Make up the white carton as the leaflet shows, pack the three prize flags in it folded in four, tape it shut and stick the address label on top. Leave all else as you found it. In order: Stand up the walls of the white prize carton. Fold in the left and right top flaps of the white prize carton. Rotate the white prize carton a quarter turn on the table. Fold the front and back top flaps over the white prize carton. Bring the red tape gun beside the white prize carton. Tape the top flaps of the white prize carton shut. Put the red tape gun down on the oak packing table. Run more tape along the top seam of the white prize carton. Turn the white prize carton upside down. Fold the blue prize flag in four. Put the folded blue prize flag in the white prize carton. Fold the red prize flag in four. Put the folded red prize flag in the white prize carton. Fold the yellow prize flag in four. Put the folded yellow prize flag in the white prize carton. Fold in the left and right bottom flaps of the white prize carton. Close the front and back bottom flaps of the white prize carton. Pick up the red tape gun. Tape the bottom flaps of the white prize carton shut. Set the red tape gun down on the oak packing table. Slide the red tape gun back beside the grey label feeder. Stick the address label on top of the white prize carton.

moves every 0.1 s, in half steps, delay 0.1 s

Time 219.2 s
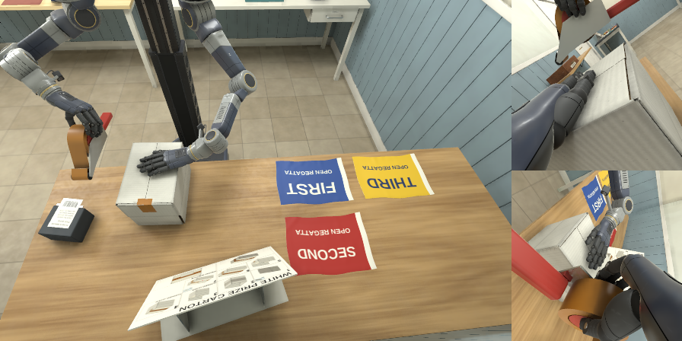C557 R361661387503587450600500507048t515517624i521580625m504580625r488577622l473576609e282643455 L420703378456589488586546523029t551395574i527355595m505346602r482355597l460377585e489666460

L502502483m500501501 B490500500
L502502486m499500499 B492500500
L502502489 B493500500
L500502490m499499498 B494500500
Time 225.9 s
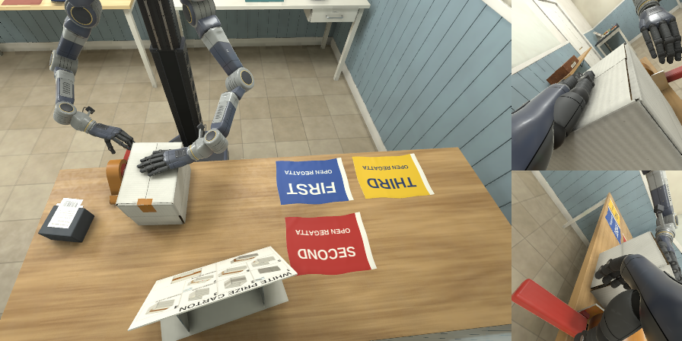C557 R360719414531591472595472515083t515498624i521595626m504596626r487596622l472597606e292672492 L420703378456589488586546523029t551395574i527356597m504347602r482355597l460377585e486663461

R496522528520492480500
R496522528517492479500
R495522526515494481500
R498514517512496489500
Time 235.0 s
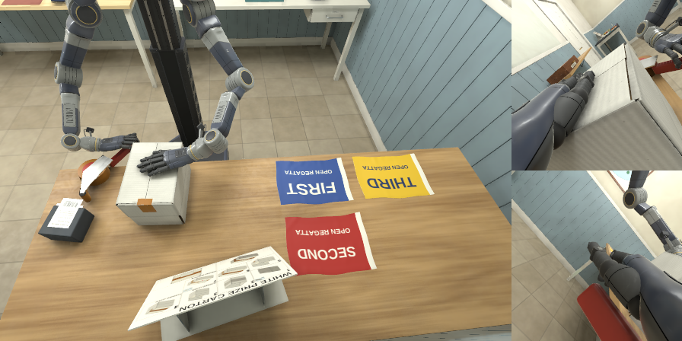C557 R362735423556583499579448533000t564596580i523581605m505584611r486578606l468568591e300675478 L420703378456589487586546523029t551395574i527356597m504347602r482355597l460377585e486664461

R499454506
R498450514e480490520
R499448521e479490526 Lt500500499
R497450525e482492529
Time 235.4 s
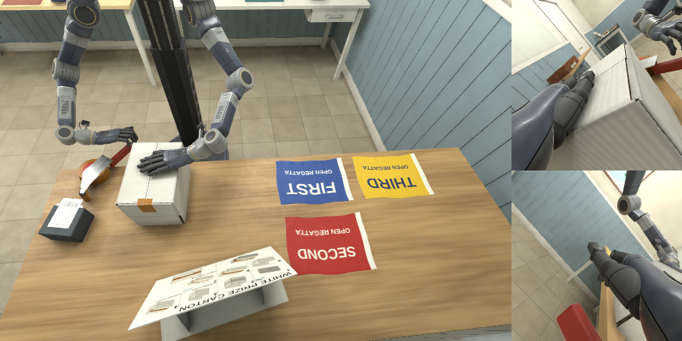C557 R362725425555583499579448533000t564596580i523581605m505584611r486578606l468568591e296674482 L420703378456589487586546523029t551395574i527356597m504347602r482355597l460377585e486664461

R497462522 Lt501500500
R498482511 Lt503501500
Lt501500500
hold
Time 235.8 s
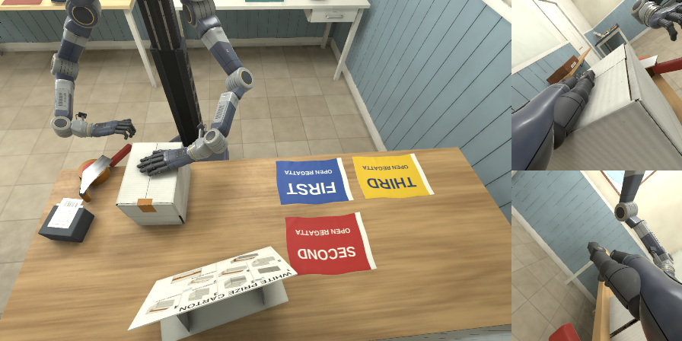C557 R361718428556583499579448533000t564596580i523581605m505584611r486578606l468568591e294673488 L420703378456589488586546523029t552395574i527356597m504347602r482355597l460377585e486664461

Lt500500501
Lt499500501i499501501
Li499500500
Lt499500500i500501500 B500501499
L501500502i500500499 B500502498
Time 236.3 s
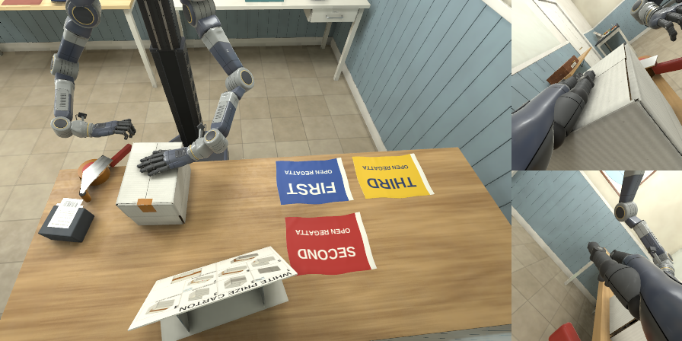C557 R361718428556583499579448533000t564596580i523581605m505584611r486578606l468568591e294673487 L420703378456589487586546523029t551395574i527356597m504347602r482355597l460377585e486664461

L501500502500498500500 B499503496
L503500500i500500501 B499505494
L504500502500496500500i500500501 B498506493
L504500502500496500500 B498507492
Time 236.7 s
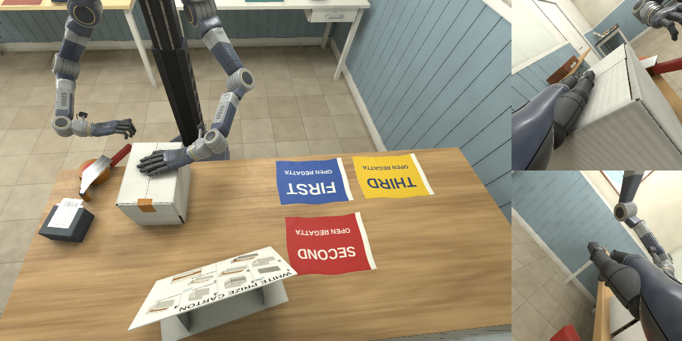C557 R362718429556583498579447531000t564596580i523581605m505584611r486578606l468568591e295673489 L420703378456589488586546523029t551395574i527356596m504347602r482355597l460377585e487664460

L504500502500496500500 B498508490
L504500502500496500500 B498510489
L504500502500496500500 B498511488
L506500501500494500500 B497511486
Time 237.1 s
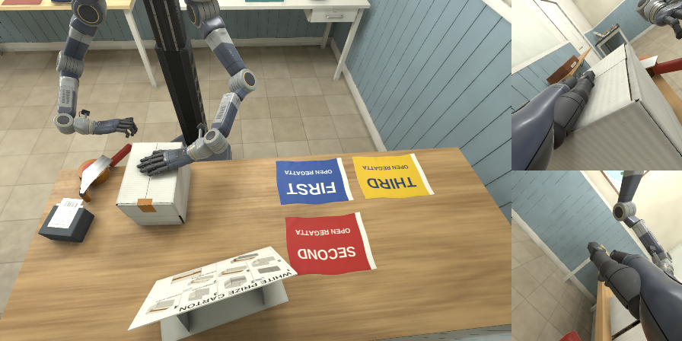C557 R363719431556583497580447529000t564596580i523581605m505584611r486578606l468568591e297673493 L420703378456589488586546524029t551395574i527356597m504347602r482355597l460377585e489664460

L506500501500494500500 B497512485
L506500501497494500500 B497513484
L506500501497494500500 B497514483
L506500501500492500500 B497515483
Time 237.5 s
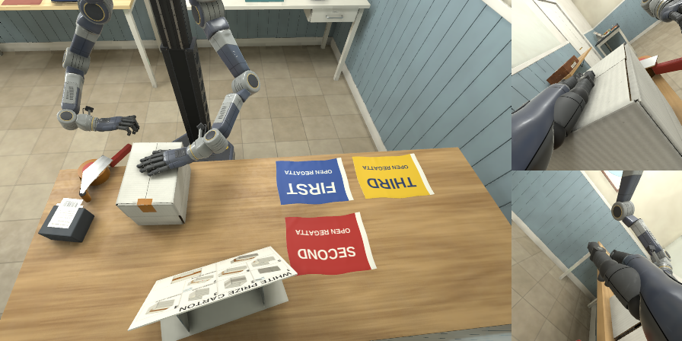C557 R364718434555583494581448525000t564596580i523581605m505584611r486578606l468568591e302673499 L420703378456589487586546523029t551395574i527356597m504347602r482355597l460377585e492665459

L506500501500492500500 B497515482
L507500500500494500500 B496515482
L506500501500494500500 B496516481
L506500501500492500500 B497516481
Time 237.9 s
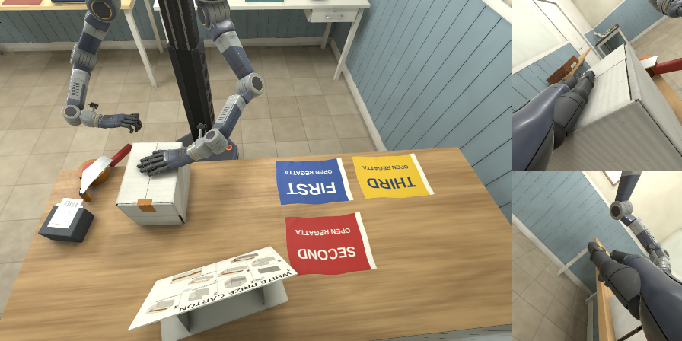C557 R366719438555583491583448520000t564596580i523581605m505584611r486578606l468568591e307673506 L420703378456589488586546523029t551395574i527356597m504347602r482355597l460377585e497666457

L507500500500492500500 B497516481
L506500498500492500500 B496516481
L507500500499492498500 B496516482
L506500501499492498500 B497515482
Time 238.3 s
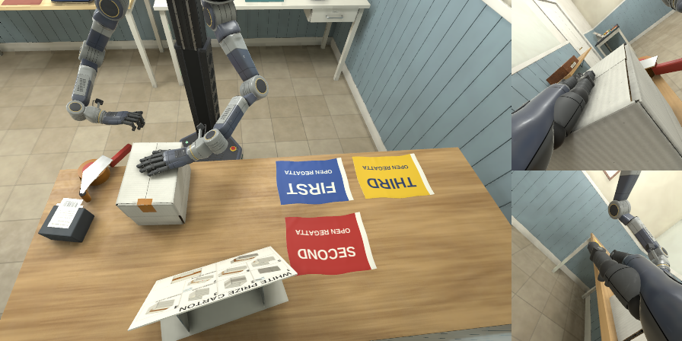C557 R368719442554583488584448515000t564596580i523581605m505584611r486578606l468568591e314673513 L420703378456589488586546524029t551395574i527356597m505347602r482355597l460377585e501667455

L506500501500494500500 B497515482
L504500499500494500500 B497515483
L504500499500494500500 B497514484
L506500501500494500500i500499499 B497513485
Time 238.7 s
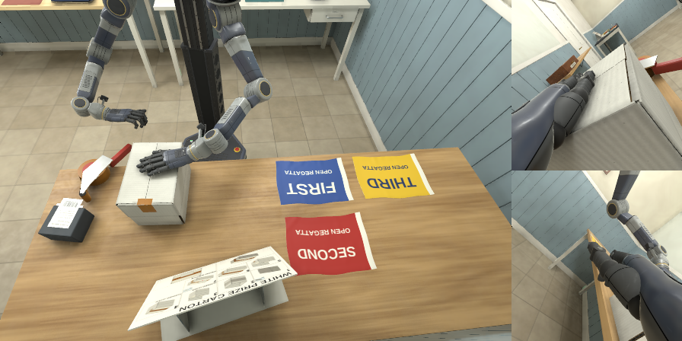C557 R371718445554583485584448511000t564596580i523581605m505584611r486578606l468568591e320673519 L420703378456589488586546523029t551395574i527356597m504347602r482355597l460377585e505668453

L506500501500494500500i500501500e508498504 B497512486
L506500501500494500500i500501500 B497511487
L504500499500494500500 B498510488
L503500500 B498509489
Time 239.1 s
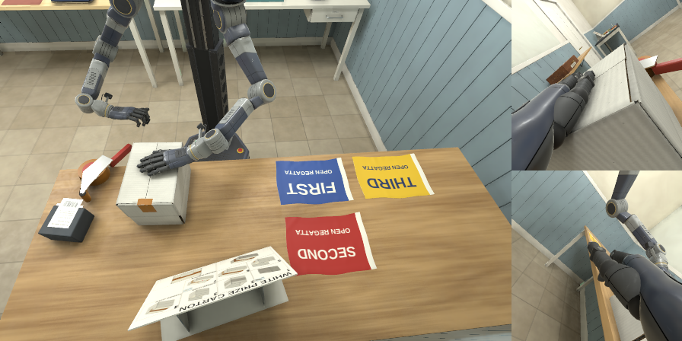C557 R373718448553583482585448507000t564596580i523581605m505584611r486578606l468568591e326673524 L420703378456589488586546524028t551395574i527357596m505346602r482355597l460377585e509668451

L503500500498496501500 B498508490
L503500500 B498507492
L503500500499498498500 B499505493
B499504495
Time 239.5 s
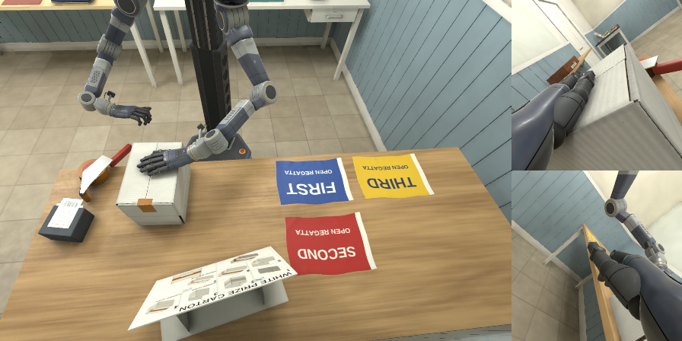C557 R374718449552583481585448505000t564596580i523581605m505584611r486578606l468568591e329673527 L420703378455589488586546523028t551395574i527357596m504347602r482355597l460377585e511669450

L500500503500498500500 B499503497
L500500503
hold
hold
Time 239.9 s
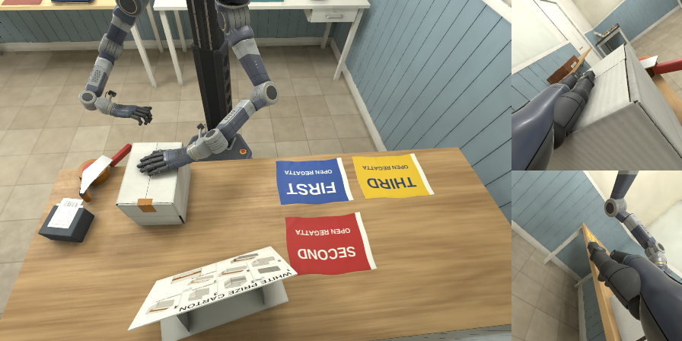C557 R374718450552583480585448504000t564596580i523581605m505584611r486578606l468568591e331673528 L420703378456589488586546524028t551395574i527357596m504347602r482355597l460377585e512669449

L500498503
R501504502
R501512502e499512498 L501498502e504508495
R501520502e499524498 Le507514492
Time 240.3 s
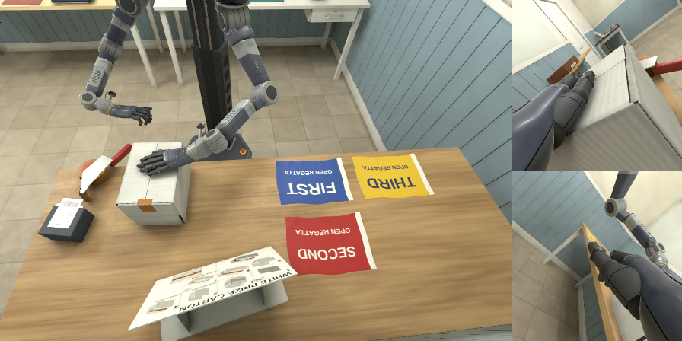C557 R374719450552583480585448504000t564596580i523581605m505584611r486578606l468568591e331673528 L420702378456589488586546524028t551395574i527357596m504347602r482355597l460377585e512669449

R501526502e499530498 Le508518491
R501530502e499532498 Le508520491
R501534502e499536498 Le508522491
R500534503e499536498 Le507522490
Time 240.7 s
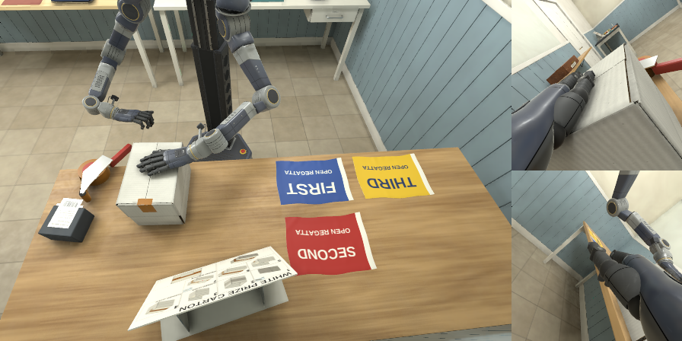C557 R374727450552583480585448504000t564596580i523581605m505584611r486578606l468568591e331681528 L420702378456589488586546524028t551395574i527357596m504347602r482355597l460377585e514674447

R500532503e499534498 Le507520490
R501528502e500530497 Le506518491
R501522502e500524497 Le504514492
R501516502e500516497 L501500502
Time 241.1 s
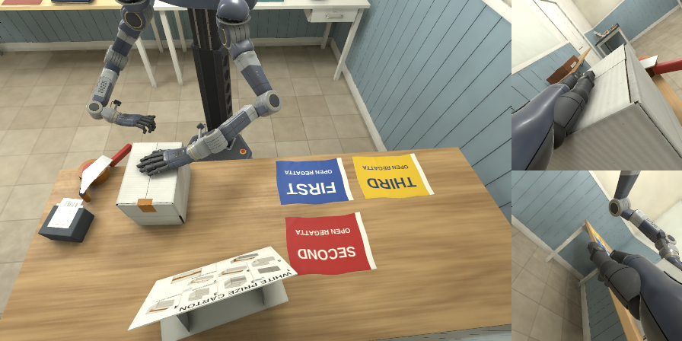C557 R374733450552583480585448504000t564596580i523581605m505584611r486578606l468568591e331687528 L420702378456589488586546524028t551395574i527357596m504347602r482355597l460377585e515678446

R501508502e500508497
Lt500500499
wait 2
L500500503t502500500
Re522520499 Lt503501501
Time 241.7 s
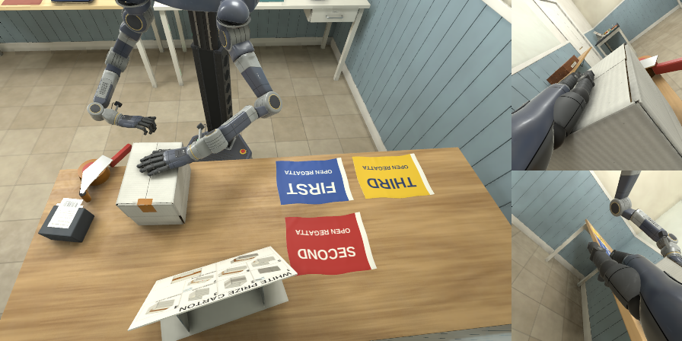C557 R374735450552583480585448504000t564596580i523581605m505584611r486578606l468568591e331689528 L420702378456589487586546524028t551395573i527357596m504347602r482355597l460377585e516679445

Re543534497 Lt501501501
Re548534496 Lt499500501
Re547530492
Re547530489
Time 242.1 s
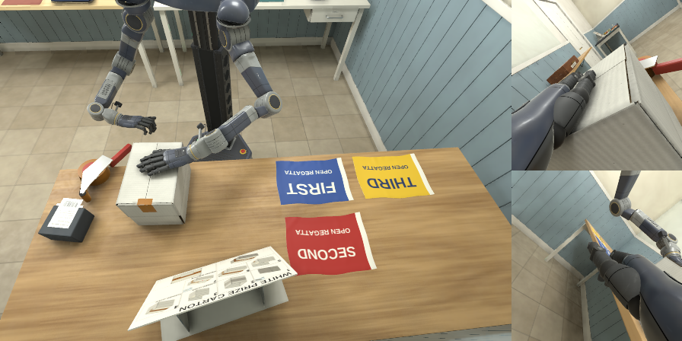C557 R374735450552583480585447504000t564596580i523581605m505584611r486578606l468568591e341696528 L420702378456589488586546524029t552395574i527357596m504347602r482355597l460377585e516679445

Re543526487
Re542522486
R504510502504506499500e544520492
R511528504513518497500 Lt499500499
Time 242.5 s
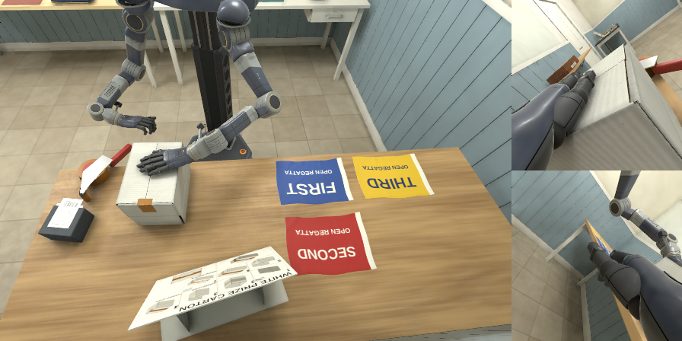C557 R374735450552583480585447504000t564596580i523581605m505584611r486578606l468568591e349700526 L420702378456589487586546524029t552395574i527357596m504347602r482355597l460377585e516679445

R516538508518528497500
R519542508518530497500
R518542507518530497500 Lt502500500
R518542507519528495500e584514494 Lt504501501
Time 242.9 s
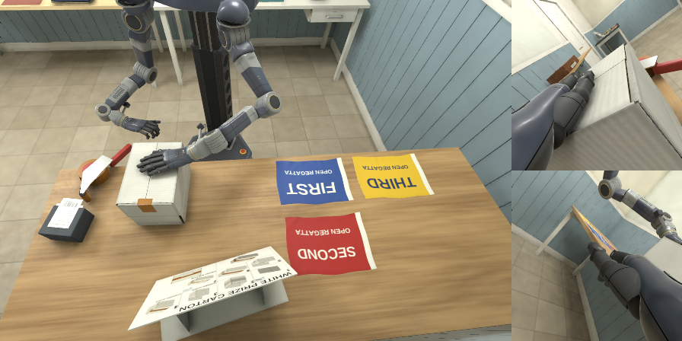C557 R377743451551584481582446482000t564596580i523581605m505584611r486578606l468568591e362705528 L420702378456589488586546524028t551395574i527357596m504347602r482355597l460377585e516679445

R518540507519528495500e597510479 Lt502500501
R518540507519528495500 Lt499500500
R516542505520530497500
R516542505519530498500e575492473
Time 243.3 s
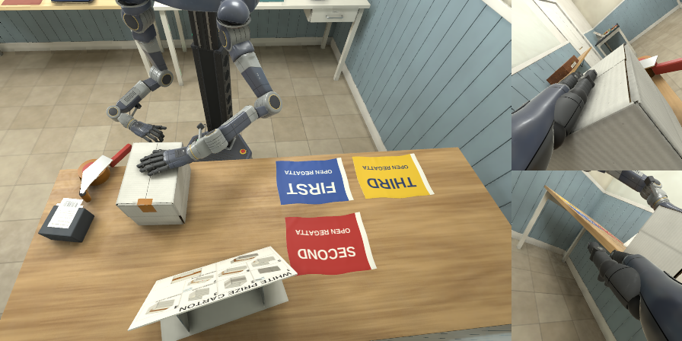C557 R381752452550584481573447457000t564596580i523581605m505584611r486578606l468568591e383707525 L420702378456589488586546524029t554395574i527357596m504347602r482355597l460377585e516679445

R517540502518528497500e552492486 Lt499500500
R514542499519526495500e534494495
R510542493519528495500e520496500 Lt501500500
R505542486519530495500e515496503 Lt501500500
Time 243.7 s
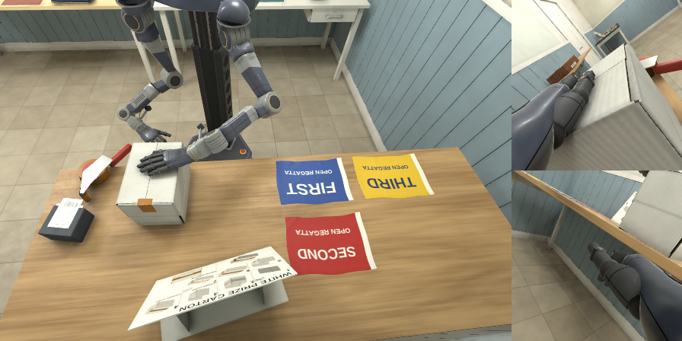C557 R385762452549585483559453434000t564596580i523581605m505584611r486578606l468568591e396705520 L420702378456589488586546524028t551395574i527357596m504347602r482355597l460377585e516679445

R505542484519530498500 Lt500499500
R504540482518528497500 Lt499500500
R504540482518528497500
R504542482518530497500 Lt500501500
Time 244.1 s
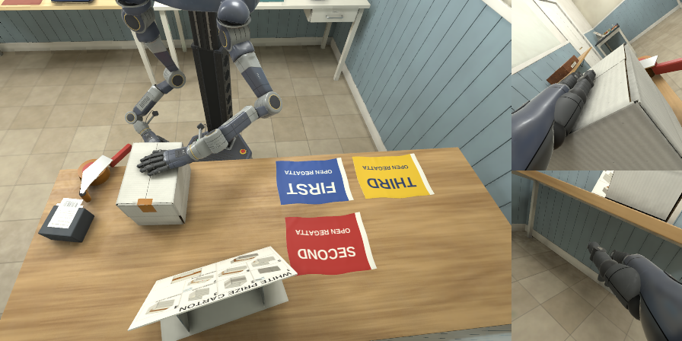C557 R386771448548586485541462417000t564596580i523581605m505584611r486578606l468568591e399705520 L420703378456589488586546524028t552395574i527357596m504347602r482355597l460377585e516679445

R505542481518530497500e504498502 Lt501500500
R505540481519530495500e499500506
R504540482519530495500
R504542482518530497500
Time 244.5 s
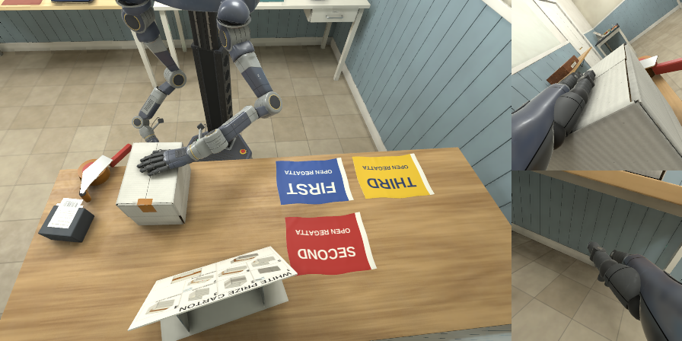C557 R387782443548587487516476404000t564596580i523581605m505584611r486578606l468568591e400704520 L420703378456589488586546524028t552395574i527357596m504347602r482355597l460377585e516679445

R504542482518530497500 Lt498500500
R505540481518528497500e486504505 Lt499500500
R503540480518528497500e473508513 Lt498500500
R501538482518530497500e464508512 Lt499499500
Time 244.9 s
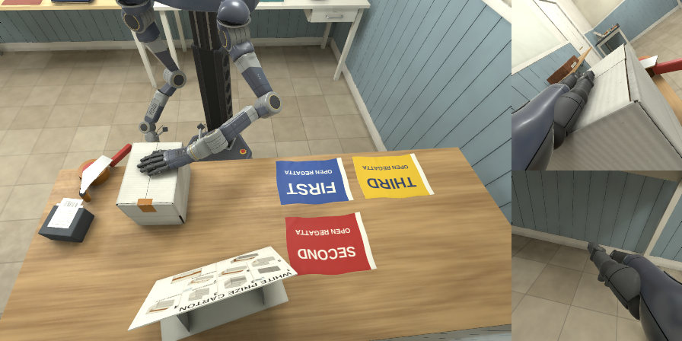C557 R388791439548587488496489401000t564596580i523581605m505584611r486578606l468568591e398705520 L420703378456589487586546524028t550395574i527357596m504347602r482355597l460377585e516679445

R496534485516532498500e472504506 Lt499499500
R492528489512532499500e490502500
R486518491504532499500e503500500 Lt501501500
R480508493500534500500e514496499
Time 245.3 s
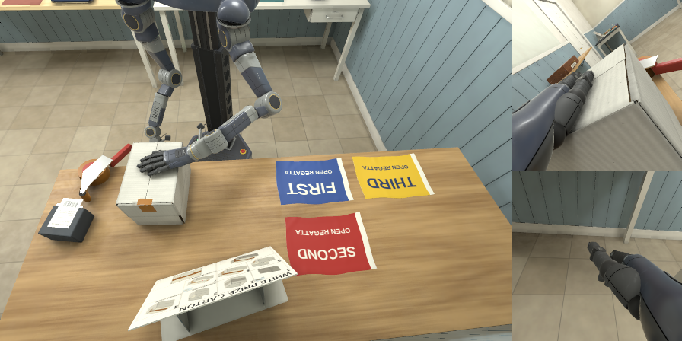C557 R387799436548587488472501404000t564596580i523581605m505584611r486578606l468568591e393706521 L420703378456589488586546524027t550394574i527357596m504347602r482355597l460377585e516679445

R478504497498534501500e528494494 Lt503502501
R476504498498534501500 Lt501501501
R473504498498536501500
R472502499498536501500 Lt499499500
